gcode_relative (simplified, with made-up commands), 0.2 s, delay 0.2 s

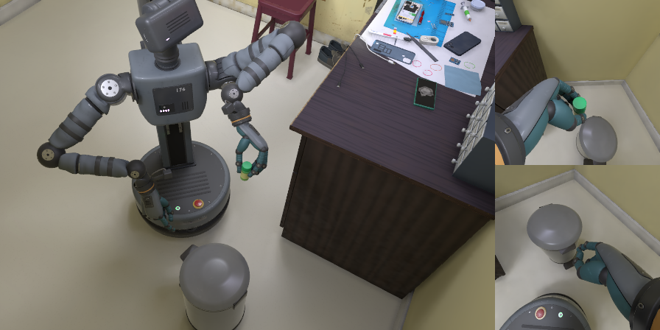R 332 -79 492, -19 47 -86, 92 -23 -33, 0, tips 33 78 95, 29 110 121, 5 40 64, -10 37 59, -22 37 54. L 434 156 804, 50 -39 -77, -56 -83 6, 18, tips 15 -28 124, 21 -60 125, 4 -62 125, -12 -55 122, -28 -57 110. Camera 1088 -80 1774, -56 20 -80, 27 96 5

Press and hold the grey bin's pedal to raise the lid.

T1 G91 G1 X-0.6 Y-0.2 Z-20.3
T2 G91 G1 X0.4 Y0.7 Z-21.0 A0.0 B0.0 C0.0 S3.0
